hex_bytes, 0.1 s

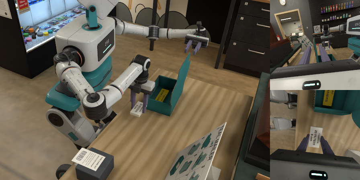R 48 841 981, 0 100 0, 90 0 -43, 49. L 324 668 1262, -41 0 -91, -91 0 41, 36. Base. Camera 939, 2 60 80, 100 -4 0

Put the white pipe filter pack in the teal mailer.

93383B7CF8027FA7ECB1D800800800800800800B8A800800800
